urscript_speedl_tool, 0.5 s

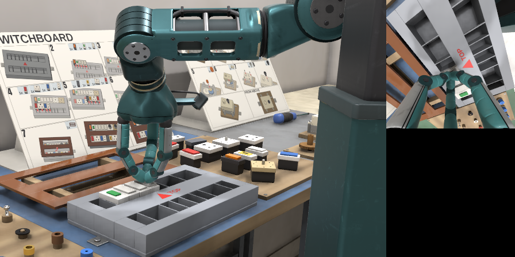R -65 285 848, 0 100 1, -16 0 -99, 0, tips 0 -6 152, 5 3 152, -6 3 152. Base. Camera 340, 1 23 97, 100 -4 0

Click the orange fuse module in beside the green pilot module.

speedl(in_tool([0.021, -0.041, -0.070, 0.00, 0.00, 0.18]), a=5)
rq_move(197)
set_thumb([0.000, -0.091, 0.037])
set_index([0.097, 0.057, 0.057])
set_middle([-0.091, 0.053, 0.055])
set_base([0.000, 0.000, 0.000])
